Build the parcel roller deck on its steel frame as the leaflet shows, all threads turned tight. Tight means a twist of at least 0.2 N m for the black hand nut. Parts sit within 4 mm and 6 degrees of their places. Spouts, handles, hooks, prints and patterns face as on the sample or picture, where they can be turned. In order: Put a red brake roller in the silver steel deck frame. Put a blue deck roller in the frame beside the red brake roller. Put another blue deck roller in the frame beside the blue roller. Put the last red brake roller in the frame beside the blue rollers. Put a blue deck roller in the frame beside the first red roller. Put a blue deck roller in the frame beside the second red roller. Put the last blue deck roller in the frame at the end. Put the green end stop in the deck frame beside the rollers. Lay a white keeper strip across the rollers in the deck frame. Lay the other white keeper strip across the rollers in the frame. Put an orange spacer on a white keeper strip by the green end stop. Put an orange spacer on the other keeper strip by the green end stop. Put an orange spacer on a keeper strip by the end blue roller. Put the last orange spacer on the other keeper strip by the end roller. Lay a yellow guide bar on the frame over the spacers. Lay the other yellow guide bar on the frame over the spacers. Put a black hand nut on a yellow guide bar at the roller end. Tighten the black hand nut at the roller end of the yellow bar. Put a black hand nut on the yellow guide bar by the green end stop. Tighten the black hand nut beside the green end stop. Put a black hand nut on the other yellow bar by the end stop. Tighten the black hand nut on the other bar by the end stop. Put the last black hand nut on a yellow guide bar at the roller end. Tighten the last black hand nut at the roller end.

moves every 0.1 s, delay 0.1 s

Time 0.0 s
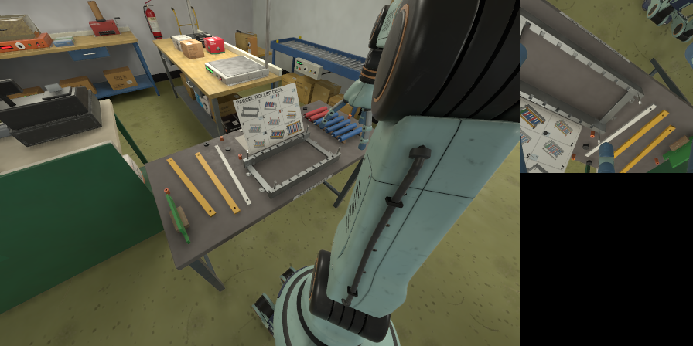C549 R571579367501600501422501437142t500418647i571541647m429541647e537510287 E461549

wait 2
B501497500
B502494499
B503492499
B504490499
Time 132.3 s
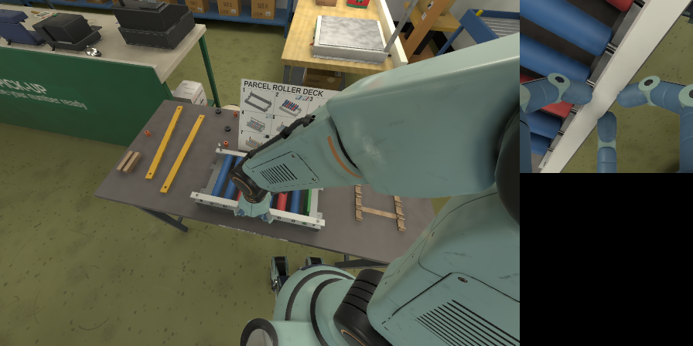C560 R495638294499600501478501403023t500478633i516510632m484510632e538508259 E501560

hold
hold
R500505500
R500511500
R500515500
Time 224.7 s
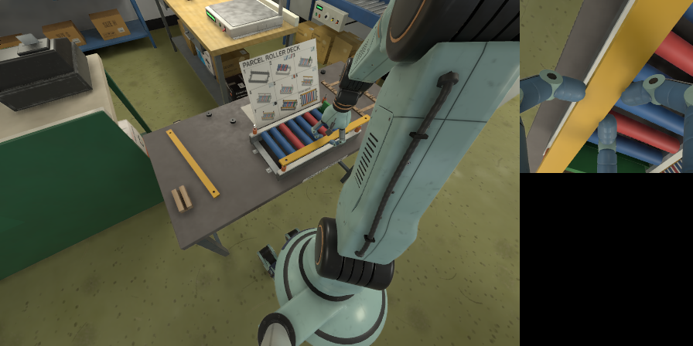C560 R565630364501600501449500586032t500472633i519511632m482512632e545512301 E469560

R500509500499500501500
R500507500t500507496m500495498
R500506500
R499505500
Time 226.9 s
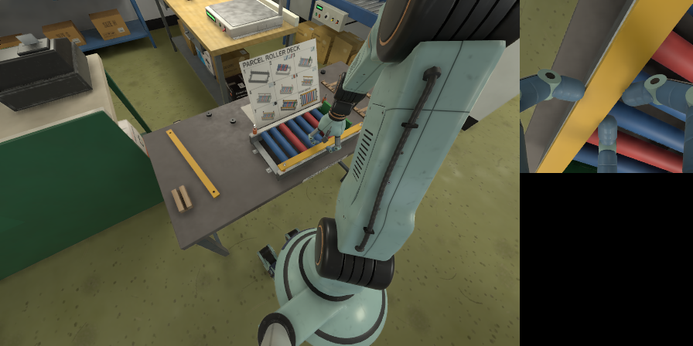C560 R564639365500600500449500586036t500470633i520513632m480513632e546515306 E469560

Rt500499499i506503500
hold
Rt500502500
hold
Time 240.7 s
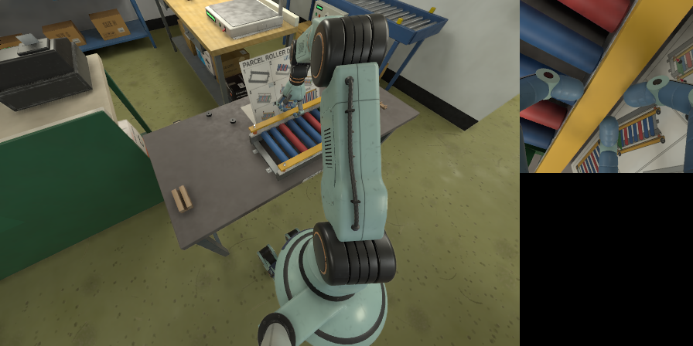C560 R536638413500600501449500586041t500468633i521515631m478515632e537540334 E469560

Rt500501500i505501501m495501501
hold
hold
R500491500
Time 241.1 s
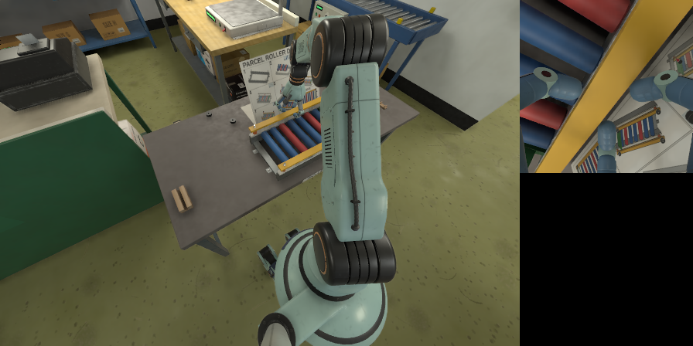C560 R536638413500600501449500586046t500469633i526516632m474516632e537540334 E469560

R500483500
R500480500
R500482500
R500489500
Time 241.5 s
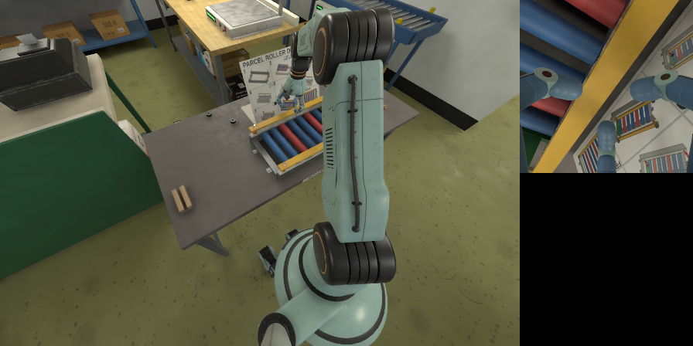C560 R536630413500600501449499586046t500469633i526516632m474516632e537537332 E469560

hold
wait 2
Rt500498501i502501502m498501502
Rt500488509i512506510m489506510
Rt500470515i528515515m473515515
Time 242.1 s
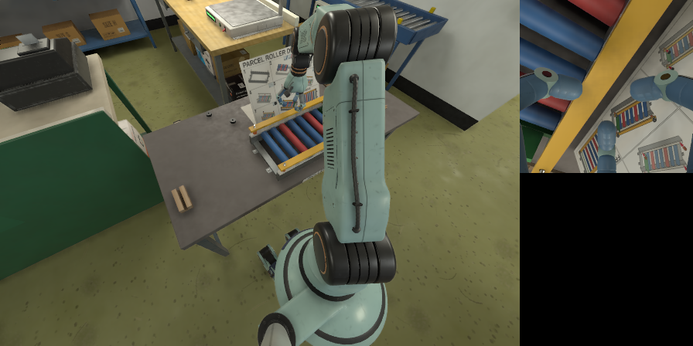C560 R536630413500600501449500586048t500468634i527516633m473516634e537537331 E469560

Rt500457512i537521512m464521512
Rt500465505i533519505m467519505
Rt500478499i520512499m479512499
Rt500490498
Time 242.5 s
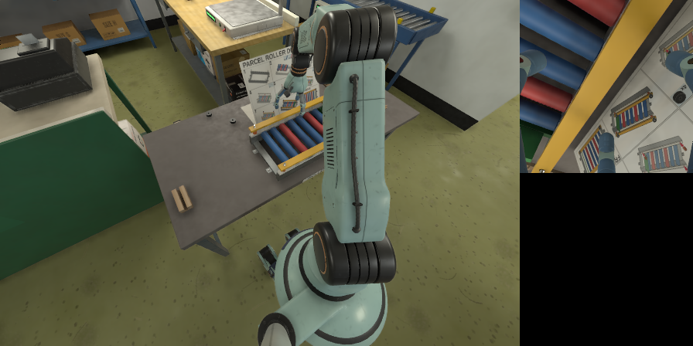C560 R536630413500600501449500586135t500425648i566538648m435538648e537537332 E469560

hold
hold
hold
R496493498500499500500t500513500i489494500m510494500
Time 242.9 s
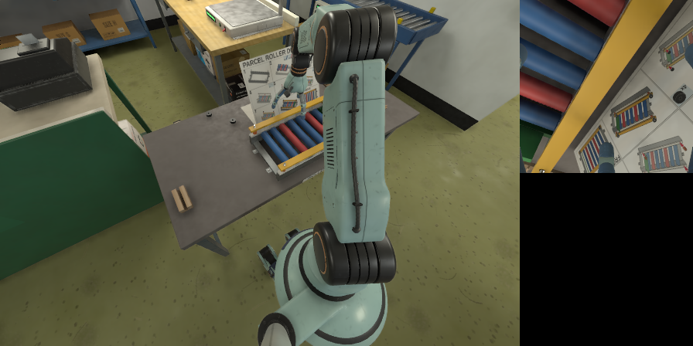C560 R536630413500600501449500586142t500418646i570541646m430541647e537537332 E469560

R490486495500497500500
R477485488500494500500t500512500i490494500m510494500
R465487482500492500500t500507500i491494500m509495500
R457491479500491500500t500505500i490494500m510494500
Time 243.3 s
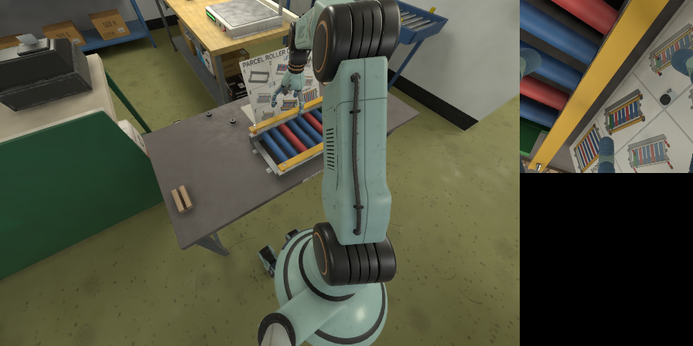C560 R528624409500600501443499582121t500432647i559534647m440534647e533532326 E469560

R454495477499490500500t500505500i490494500m510494500
R454499477499489500500t500505500i490494500m509494500
R454500479500488500500t500507500i490494500m510494500
R452500481500487500500t500508500i490494500m510494500
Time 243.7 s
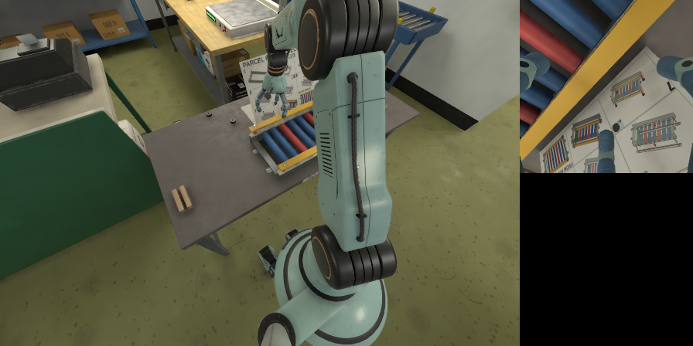C560 R508623399501600501431500572099t500438647i547527647m452528647e525528320 E469560

R451500483500487500500t500509500i490494500m510495500
R451500489500486501500t500509500i490494500m510494500
R452500496499484501500t500509500i489494500m511494500
R456501506499483500500t500509500i489494500m511494500
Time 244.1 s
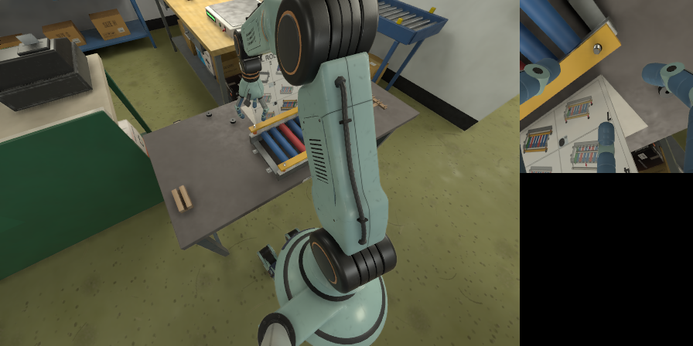C560 R484622394501600501415500553070t500450647i534519647m465520647e516530319 E469560

R461501515500482500500t500512500i494497500m510494500
R466500524500482501500t500512500i495497500m505497500
R471500531500483501500t500512500i497498500m504498500
R481503536500487501500t500502499i497498499m503498499
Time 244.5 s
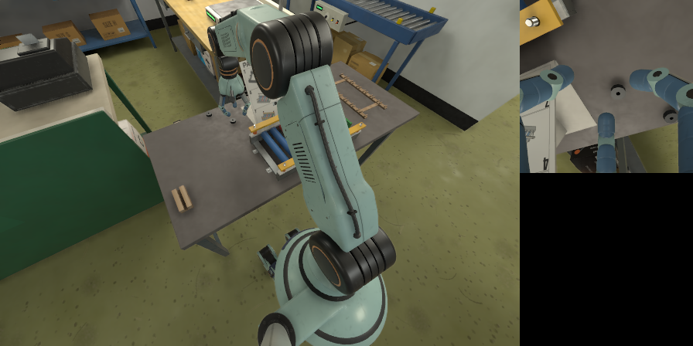C560 R469622403501600500404501529049t500464647i527515647m474515647e508544328 E469560

R489506540501491501500t500502500i499499500m501499500
R496518532501495501500t500504499i496498498m505497498
R501534519t500512497i488493495m512493495
R502536509t500501500i500500501m499501500
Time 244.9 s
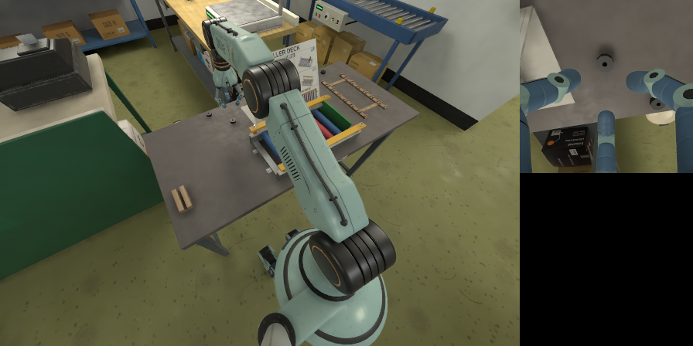C560 R466628415500600500402500520042t500468646i524514646m477513646e505565338 E469560

R501527504501500500500t500501500i499499500m501500500
R501515501t500498502i506504503m493504503
hold
R500500500500500500500
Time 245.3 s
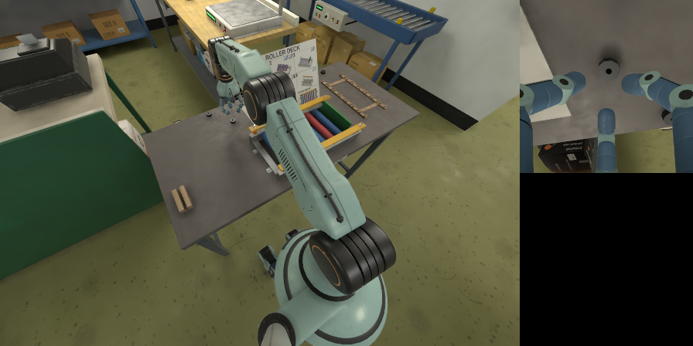C560 R467638417500600501402500520040t500471647i523514646m477514646e505567339 E469560

hold
hold
R499510501
R497521502
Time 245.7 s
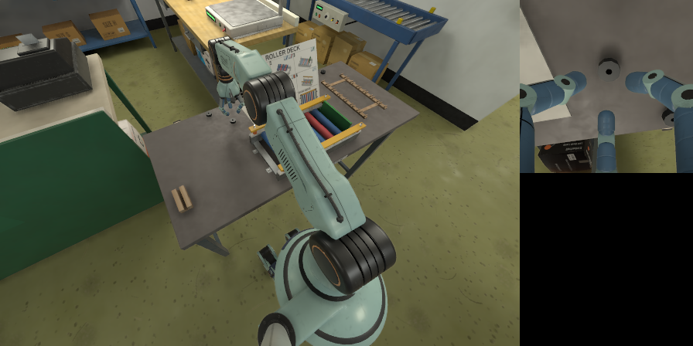C560 R466638417500600501402500520042t500471647i524514647m475514647e504568339 E469560

R496530503
R496533503
R498528502
R500519501
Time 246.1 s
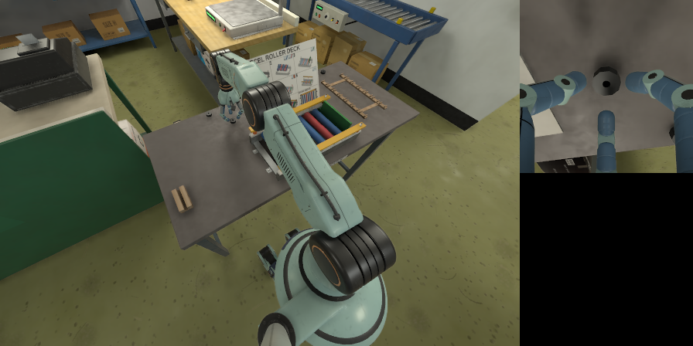C560 R465653418500600501402500520042t500471647i524514647m475514647e503577341 E469560

R500509500
R500503500
hold
Rt500505500i495497500m505497500
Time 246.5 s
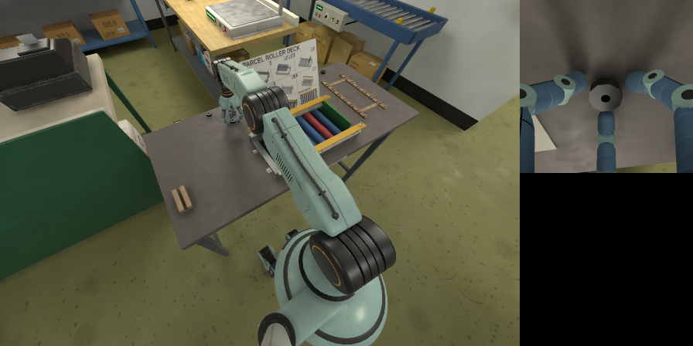C560 R465655419500600501402500520042t500471647i524514647m475514647e503578341 E469560

hold
Rt500505500m505497500
Rt500505500i495497500m505497500
Rt500505500i495497500m505497500
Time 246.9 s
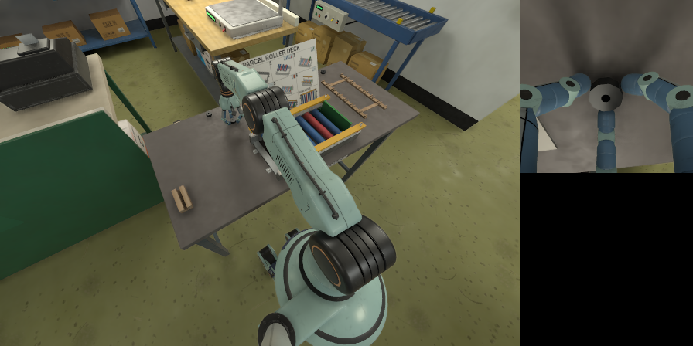C560 R465655419500600501402500520031t500476647i520512647m480512647e503578341 E469560

Rt500505500i495497500m505497500
Rt500504498i495497497m505497497
Rt500510495i487492493m513492493
Rt500516491i479488487m521488487
Rt500518492i478487487m522488487
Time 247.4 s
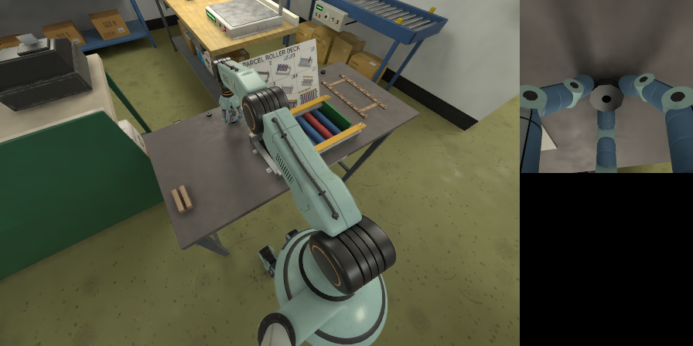C560 R465655419500600501402500520025t500479646i518510647m482510647e503578341 E469560

Rt500517492
hold
hold
R500490500
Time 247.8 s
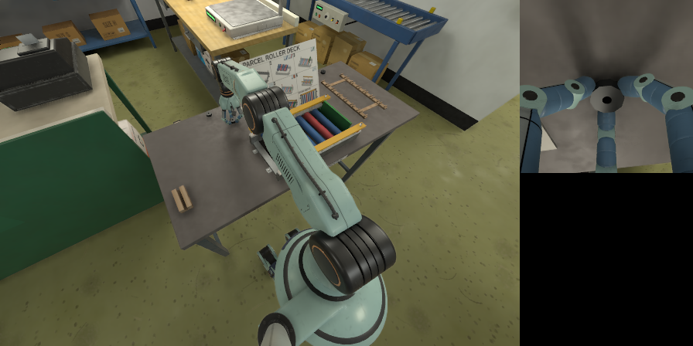C560 R465655418500600501402500520024t500480646i517510646m483510646e503578341 E469560

R502481498500499500500
R512475490500497500500
R524474481500493500500
R531471475500484500500
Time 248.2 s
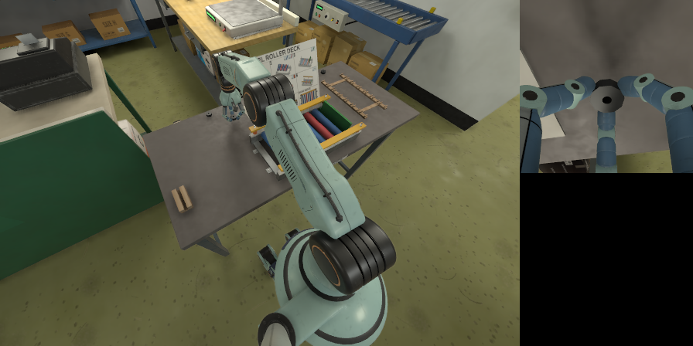C560 R470645414500600501401500514024t500480646i517510646m483510646e506561337 E469560

R532470471499475500500
R531469469499470499500
R530469469499468499500
R530472466499467499500
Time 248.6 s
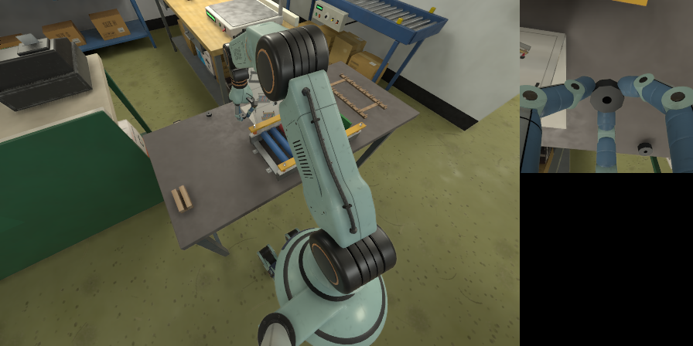C560 R484632401500600502404500472024t500480646i517510646m483510646e515537326 E469560

R530476463499468500500
R530481460499471500500
R529486457499472499500
R527490456499474499500
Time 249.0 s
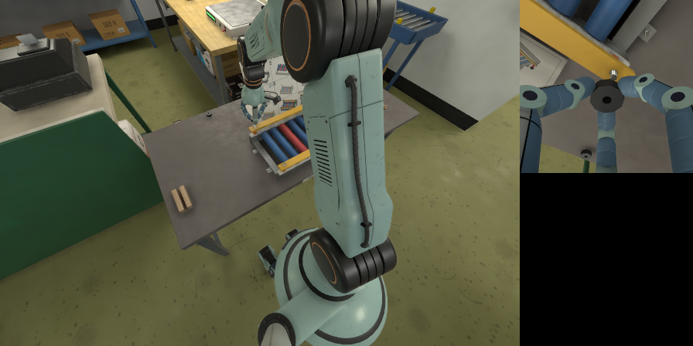C560 R498623381500600501430501429024t500480646i517510646m483510646e523521311 E469560

R527493455499475499500
R527496454499477499500
R526497454499478500500
R526498454499478500500
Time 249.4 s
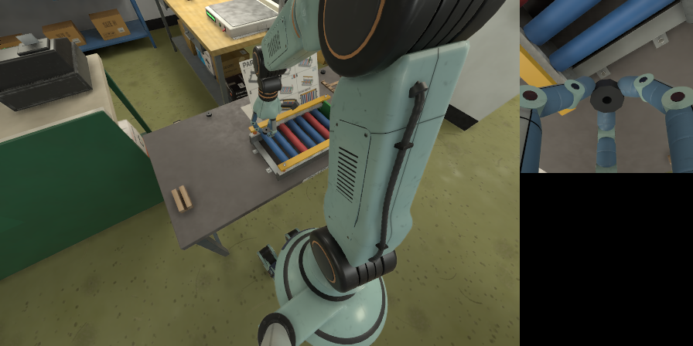C560 R510621361500600501459501409024t500480646i517510646m483510646e530510294 E469560

R525500454499479499500
R524500455499480499500
R523500458500481500500
R518500468500485500500
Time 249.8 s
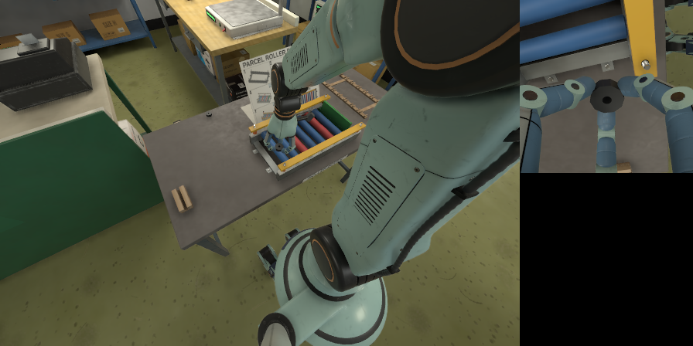C560 R520622342500600502487502401024t500480646i517510646m483510646e535505278 E469560

R512500478499490499500
R505500490
R501500498499499500500
R500500500
